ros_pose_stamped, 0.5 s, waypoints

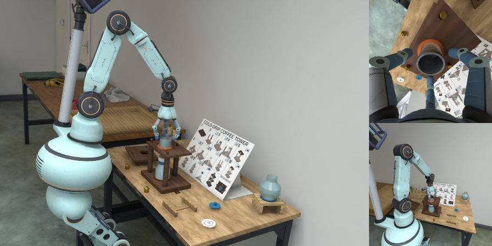R 290 -129 248, 1 0 -100, 100 10 1, 80, tips 0 -48 146, 41 24 146, -42 24 146. Base. Camera -547 -1575 839, 52 80 -30, 85 -52 9
pose: {position: {x: 0.2897, y: -0.1289, z: 0.2476}, orientation: {x: 0.672, y: 0.741, z: 0.001, w: 0.003}}
gripper: {position: 0.0801}
thumb: {thumb_x: 0.0000, thumb_y: -0.0477, thumb_z: 0.1462}
index: {index_x: 0.0415, index_y: 0.0242, index_z: 0.1463}
middle: {middle_x: -0.0421, middle_y: 0.0241, middle_z: 0.1464}
base: {forward: 0.0000, left: 0.0000, turn_left: 0.000}

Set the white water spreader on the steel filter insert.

pose: {position: {x: 0.2897, y: -0.1601, z: 0.2856}, orientation: {x: 0.669, y: 0.744, z: 0.001, w: 0.002}}
gripper: {position: 0.0520}
thumb: {thumb_x: 0.0000, thumb_y: -0.0328, thumb_z: 0.1462}
index: {index_x: 0.0269, index_y: 0.0156, index_z: 0.1454}
middle: {middle_x: -0.0270, middle_y: 0.0154, middle_z: 0.1455}
base: {forward: 0.0003, left: 0.0004, turn_left: 0.000}
